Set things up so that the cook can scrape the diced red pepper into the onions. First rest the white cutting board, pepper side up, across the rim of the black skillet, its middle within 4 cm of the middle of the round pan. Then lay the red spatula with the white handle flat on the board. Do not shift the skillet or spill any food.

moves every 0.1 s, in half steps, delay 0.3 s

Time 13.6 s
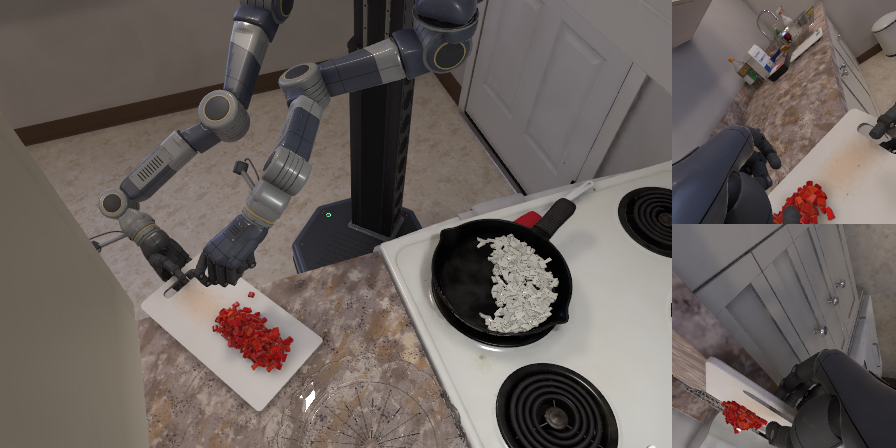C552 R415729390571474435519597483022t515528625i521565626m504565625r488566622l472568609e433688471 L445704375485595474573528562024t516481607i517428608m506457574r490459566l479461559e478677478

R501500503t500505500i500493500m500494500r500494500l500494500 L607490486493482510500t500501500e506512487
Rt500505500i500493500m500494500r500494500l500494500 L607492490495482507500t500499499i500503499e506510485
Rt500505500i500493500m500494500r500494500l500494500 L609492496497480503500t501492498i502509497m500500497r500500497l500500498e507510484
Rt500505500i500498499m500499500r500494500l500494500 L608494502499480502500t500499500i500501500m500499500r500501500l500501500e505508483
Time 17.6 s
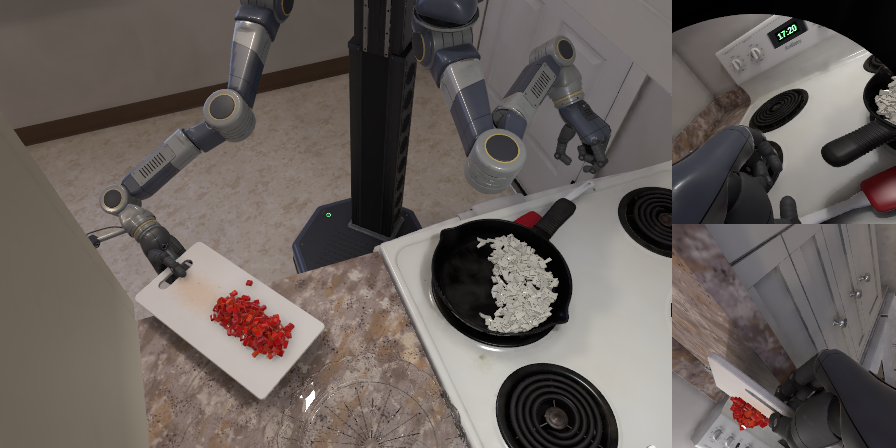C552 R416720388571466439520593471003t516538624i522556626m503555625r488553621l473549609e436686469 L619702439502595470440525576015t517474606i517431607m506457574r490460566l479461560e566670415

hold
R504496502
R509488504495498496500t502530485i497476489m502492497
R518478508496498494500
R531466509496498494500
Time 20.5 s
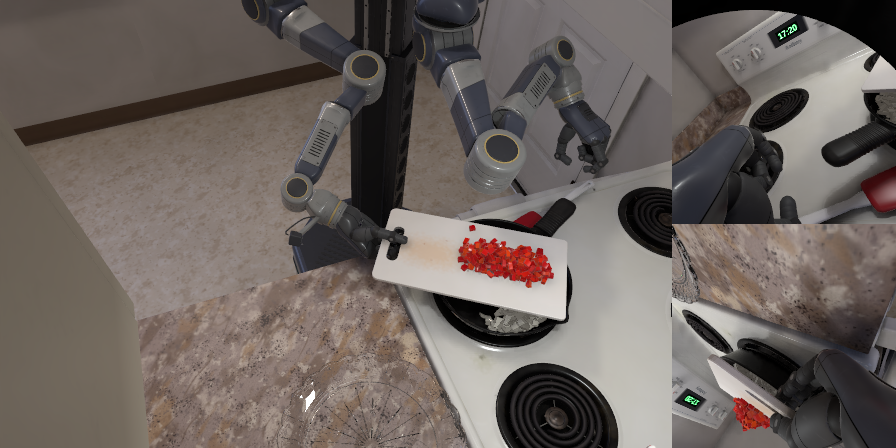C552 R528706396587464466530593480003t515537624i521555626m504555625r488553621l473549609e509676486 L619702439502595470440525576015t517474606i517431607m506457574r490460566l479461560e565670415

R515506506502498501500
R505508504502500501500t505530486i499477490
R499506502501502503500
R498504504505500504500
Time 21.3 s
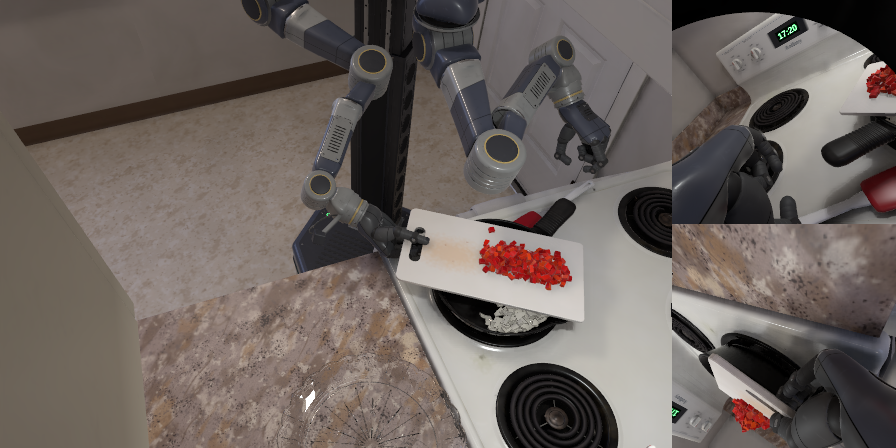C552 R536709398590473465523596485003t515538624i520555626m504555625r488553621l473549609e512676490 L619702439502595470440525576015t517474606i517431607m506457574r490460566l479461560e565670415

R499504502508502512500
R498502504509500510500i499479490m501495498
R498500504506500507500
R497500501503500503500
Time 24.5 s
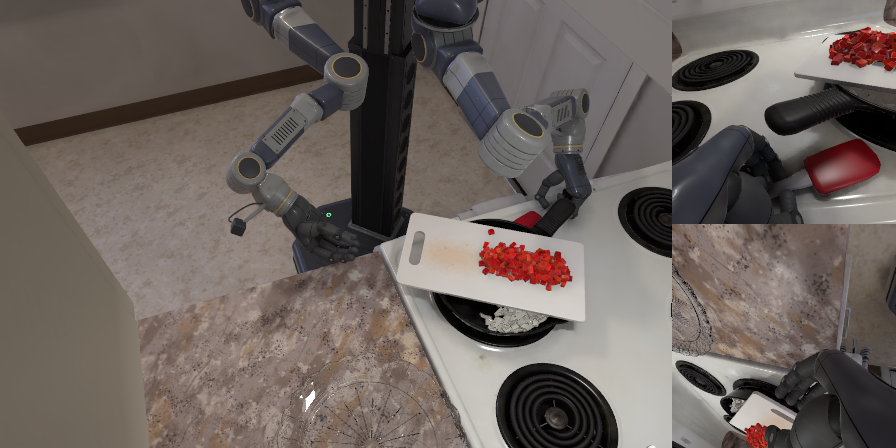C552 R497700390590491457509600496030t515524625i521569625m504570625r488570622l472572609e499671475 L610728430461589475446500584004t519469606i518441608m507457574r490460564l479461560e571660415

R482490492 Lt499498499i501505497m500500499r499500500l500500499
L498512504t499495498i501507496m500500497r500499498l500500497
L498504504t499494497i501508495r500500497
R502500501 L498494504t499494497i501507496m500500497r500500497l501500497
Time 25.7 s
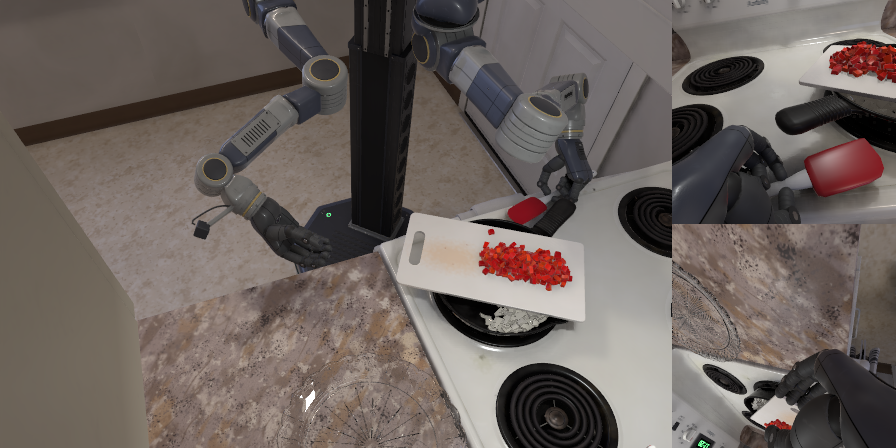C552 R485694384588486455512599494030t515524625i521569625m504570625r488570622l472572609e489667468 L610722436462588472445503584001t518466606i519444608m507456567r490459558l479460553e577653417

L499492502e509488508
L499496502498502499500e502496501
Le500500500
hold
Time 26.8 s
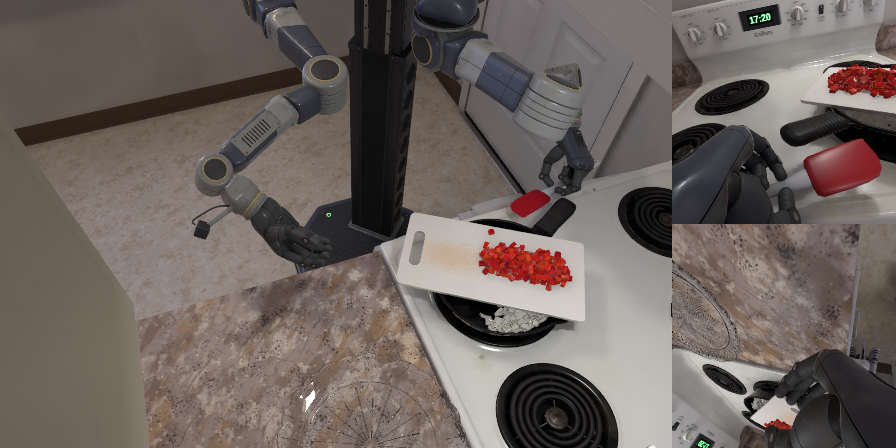C552 R486694384588486455512599494030t515524625i521569625m504570625r488570622l472572609e489667468 L610717436467587464447515583002t518466606i518443608m507456565r490458558l479459553e584644421

L495482498498500499500e498476505
L490462493495500498500e483474495
L481438487493500495500e459484484
L474424480493502495500e440490478
L460428463493510495500t501498499e420492474
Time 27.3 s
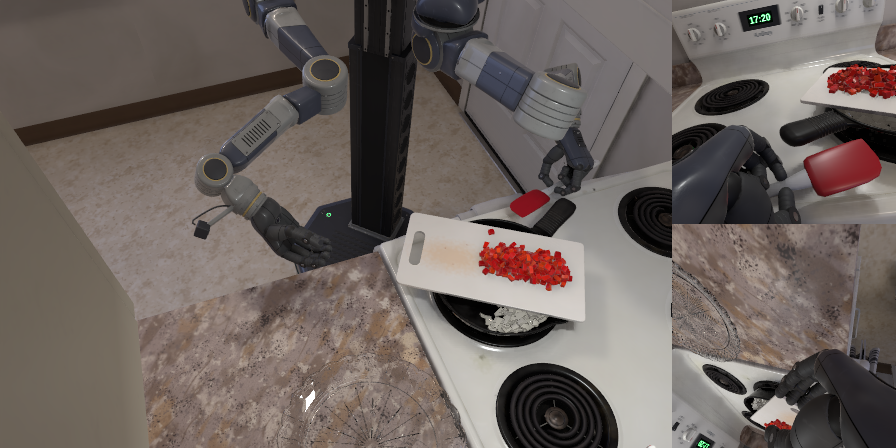C552 R486694384588486455512599494030t515524625i521569625m504570625r488570622l472572609e489667468 L610715436468587463447515583002t518466606i518443608m507456565r490458558l479459553e583642421

L445444445495520498500t501497498i501504498m500500499r499499499
L433468433500528500500t501496498i501505498l500499499e400466489
L427488428504532502500t500496497i501506497m500500498e398460499
L427496427504534502500t500497498i501505498r500499499e402464505
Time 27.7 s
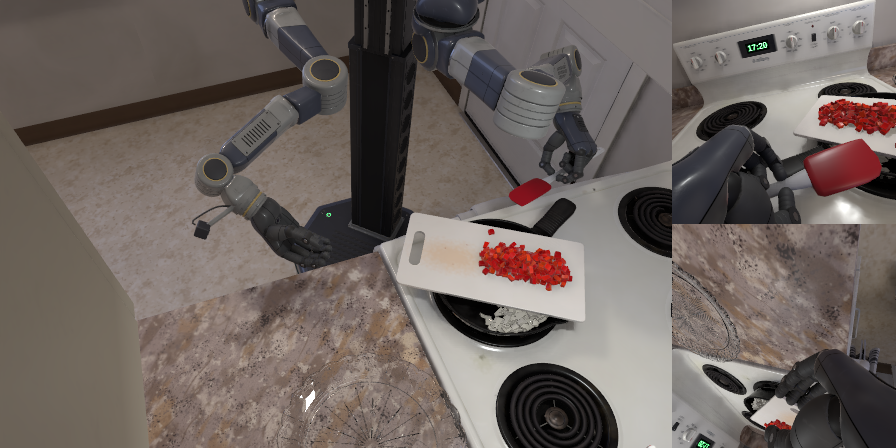C552 R486694384588486455512599494030t515524625i521569625m504570625r488570622l472572609e489667468 L604701430470587460450521584002t518466606i518443608m507456565r490458558l479459553e570639416

L427498428504536502500t500499498i501503498e408474510
L425496428504536500500t500498498i501504498e410484515
L426496426504534500500t500497498e416490518
L426496426502534501500t500496498i500505497e429496517
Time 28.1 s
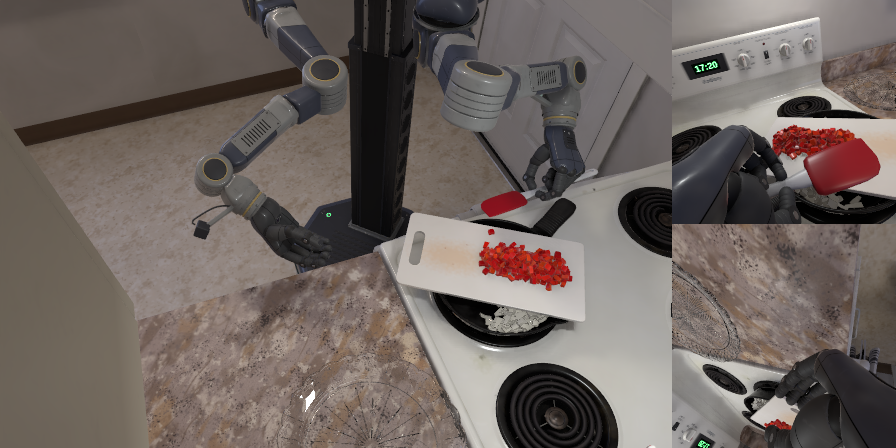C552 R485694384588486455512599494030t515524625i521569625m504570625r488570622l472572609e489667468 L589696414461587470471520594001t519466606i518443608m507456563r490457557l478458552e548632415

L426496426502534501500t500495497i501506497m500499500e440498517
L427498427504534500500i501507496l500500499e449500517
L427500428504534500500t500494496e459504515
L430506434506530501500t501492496i502509496e470510509
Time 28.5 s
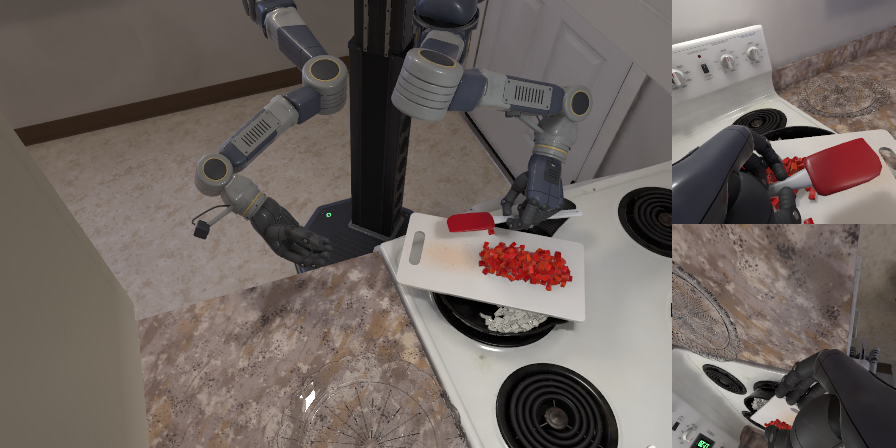C552 R485694384588486455512599494030t515524625i521569625m504570625r488570622l472572609e489667468 L572696398454588485498516599001t519466606i519443608m507456563r490457556l478458552e530629419

R499500502 L442516444509526500500e481514503
L461534463512516499500
L483550484515508496500
L495550496513502495500
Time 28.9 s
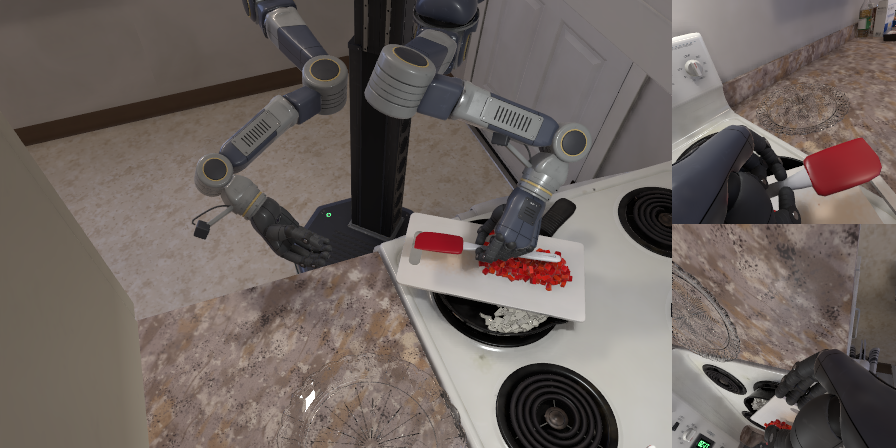C552 R485694384588486455512599494030t515524625i521569625m504570625r488570622l472572609e489667468 L556696382452588501523511597002t519466606i519443608m507455563r490457556l478458551e520630422

L499542502511500496500t501493496i501508496
L500530504t501494497i500507497
L501520503t500497498i499505498
L501512503m500501501l501500501
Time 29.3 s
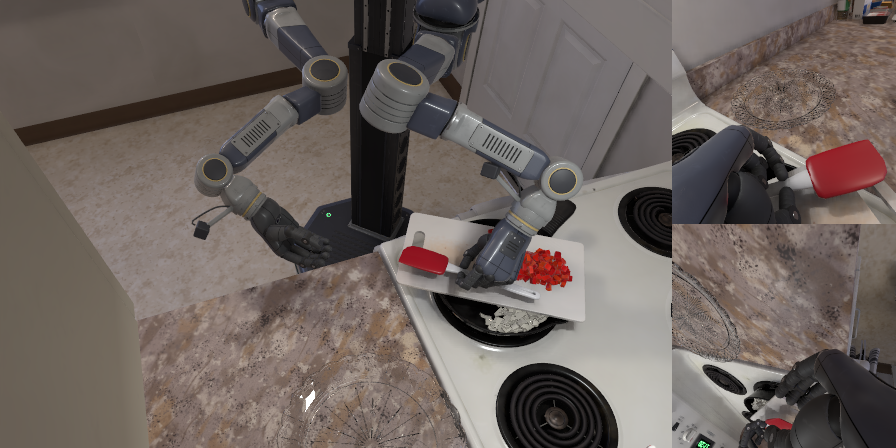C552 R485694384588486455512599494030t515524625i521569625m504570625r488570622l472572609e489667468 L550706377455588515532500595002t519466606i520444609m507455563r490457556l478458551e519637420

Li501504498r500501501
Lm500501502l501501501
L499498502
Li500503498
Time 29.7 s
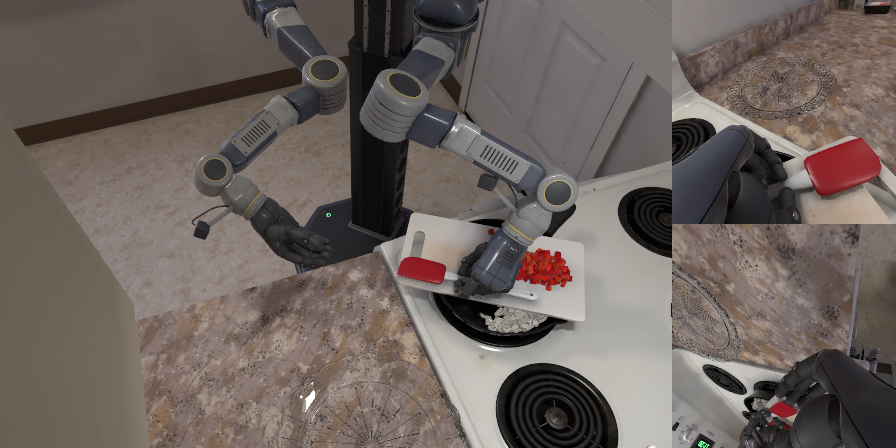C552 R485694384588486455512599494030t515524625i521569625m504570625r488570622l472572609e489667468 L550711377456588517532498595002t519466607i518444609m507455563r490457556l478458551e519641419

Lt500499499i500501499m500500499l500499500
Lt500501500i500499500
Lt500503500i500498500
Lt500504502i500497500
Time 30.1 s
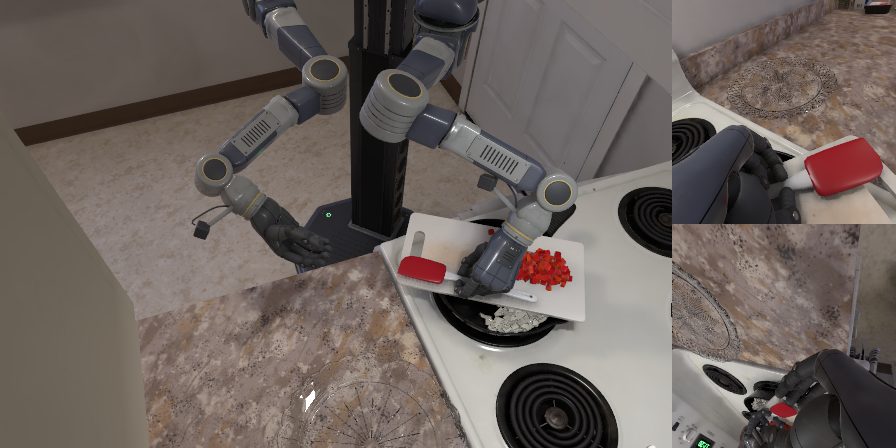C552 R485694384588486455512599494030t515524625i521569625m504570625r488570622l472572609e489667468 L550711377456588517532498595001t519466607i518444609m507456565r490458557l479459552e519641419

Lt500505500i499493500m500500501r500500501l500501501
Lt499507500i499490499m500501505r500500502l500502503
Lt499504500m500500506r500503504l500501503
Lt499501499m500500506r500503504l501501504
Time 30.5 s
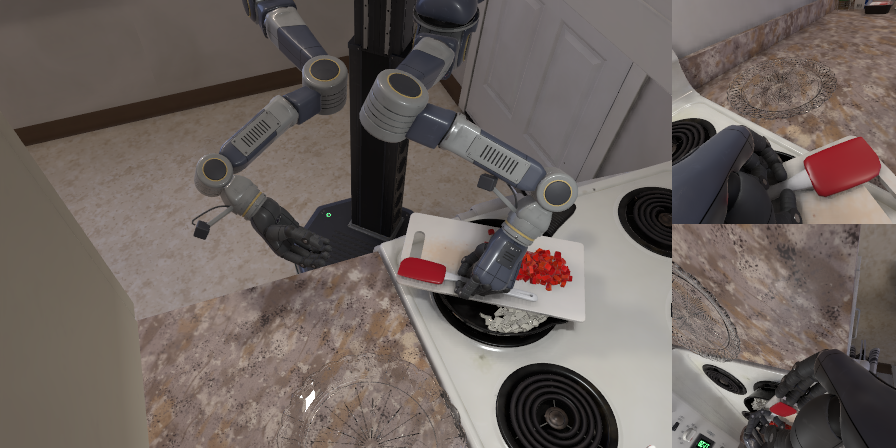C552 R485694384588486455512599494030t515524625i521569625m504570625r488570622l472572609e489667468 L550711377456588517532498595005t519469607i518442609m507456564r490458557l478458552e519641419

Lm499500505r500502504l501501504
L501496503i500501500m499500504l501501504
L501478503i500501500r500500502l500500502e500480504
L502458505499498497500t499504500i499496499r500500502l500500502
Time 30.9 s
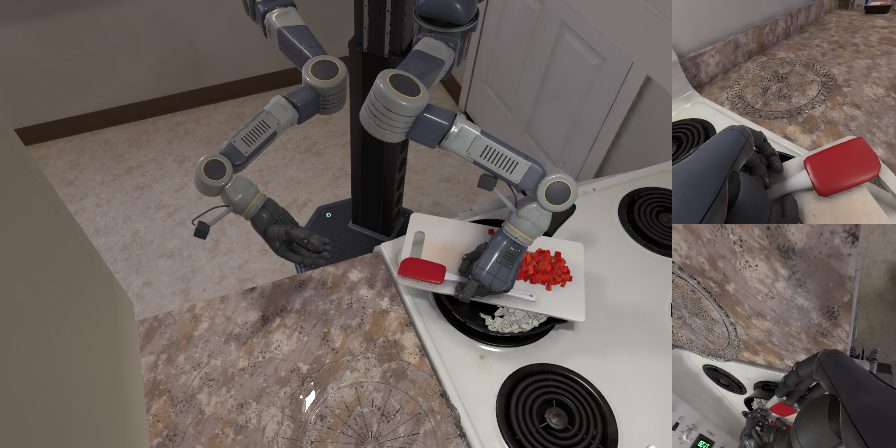C552 R485694384588486455512599494030t515524625i521569625m504570625r488570622l472572609e489667468 L550711377456588517532498595015t518474607i517432608m507456570r490460561l478460555e519640419

L520444515494498493500t499507501i499493499l500500501
L542442529490498487500i499494500r500499501
L564450543484496482500r500499501e507474505
L580462552482496477500e515478500
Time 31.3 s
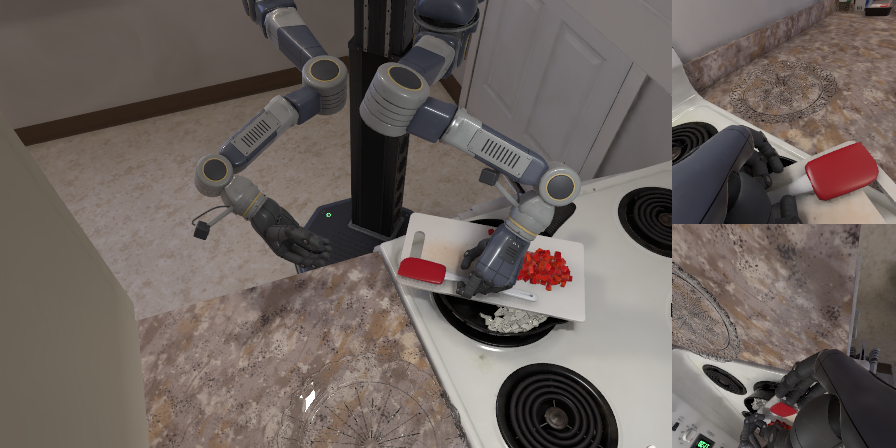C552 R485694384588486455512599494030t515524625i521569625m504570625r488570622l472572609e489667468 L551706377457589516531498595016t517475606i517432608m506456574r490461565l478461559e519637420

L584466557481496474500t500500499e521486496
L586466558479494473500e527490492
L585466555479494473500e537490490
L585466555481496474500e545492487
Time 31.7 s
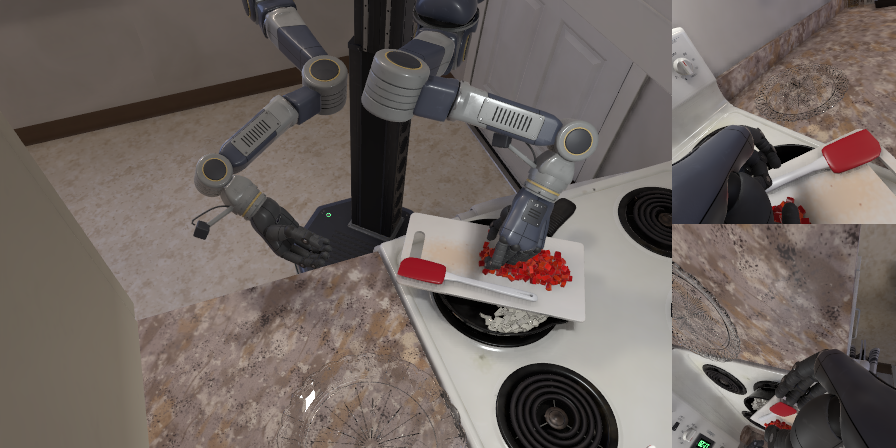C552 R485694384588486455512599494030t515524625i521569625m504570625r488570622l472572609e489667468 L565695385469595505528504596025t517481607i516426608m506456574r490460566l478461560e520631421

L584468557481496474500e551490488
L581470553481494474500
L563476541485496480500e547504488
L542484529490498487500e535510489
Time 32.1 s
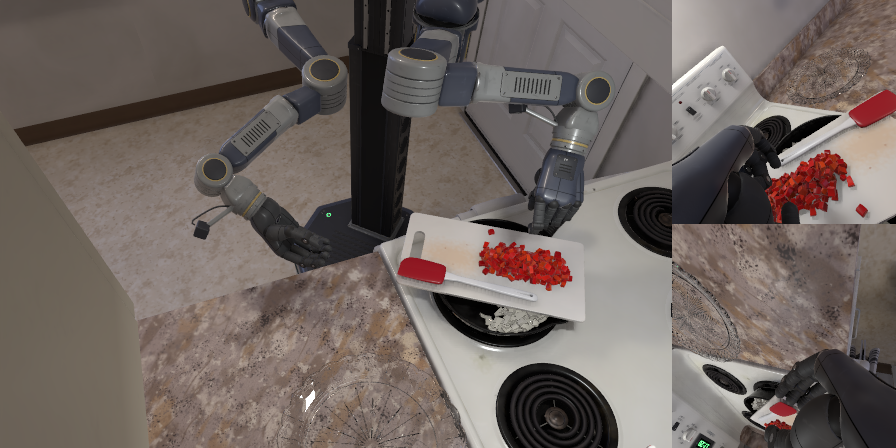C552 R485694384588486455512599494030t515524625i521569625m504570625r488570622l472572609e489667468 L584688396489599488526514595024t517481606i516426608m506456574r490460566l478461560e528629419

L521492516
L506498507499500497500
hold
hold
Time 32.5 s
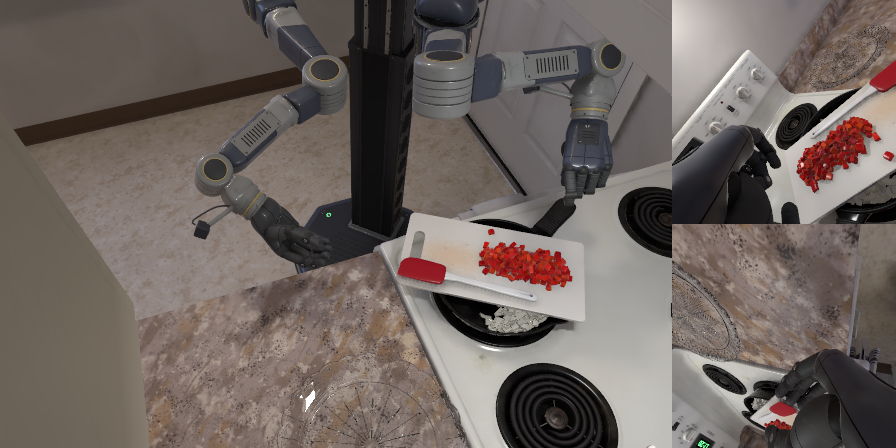C552 R486694384588486455512599494030t515524625i521569625m504570625r488570622l472572609e489667468 L599682405505597476526522594024t517481606i516426608m506456574r490460566l478461560e538629417

hold
hold
hold
hold
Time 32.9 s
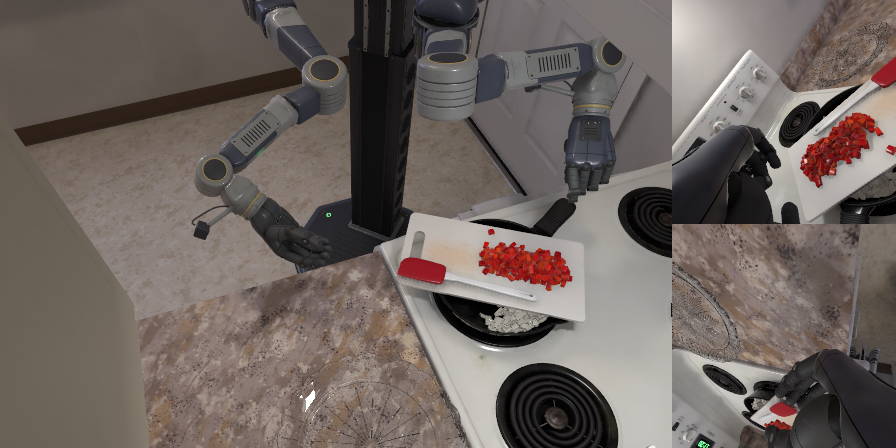C552 R485694384588486455512599494030t515524625i521569625m504570625r488570622l472572609e489667468 L600682405506597476527522594024t517481606i516426608m506456574r490460566l478461560e539629417

hold
hold
hold
hold
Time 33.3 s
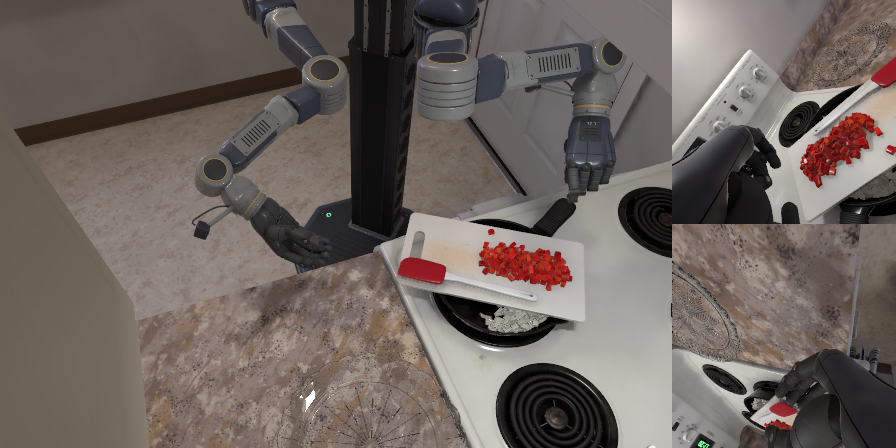C552 R485694384588486455512599494030t515524625i521569625m504570625r488570622l472572609e489667468 L600682405506597476526522594024t517481606i516426608m506456574r490460566l478461560e539629417

hold
hold
hold
hold
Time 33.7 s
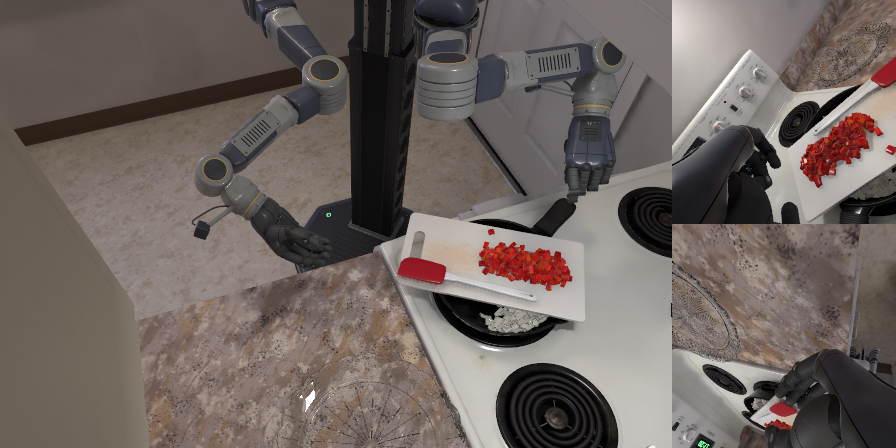C552 R485694384588486455512599494030t515524625i521569625m504570625r488570622l472572609e489667468 L600682405506597476526522594024t517481606i516426608m506456574r490460566l478461560e539629417

done
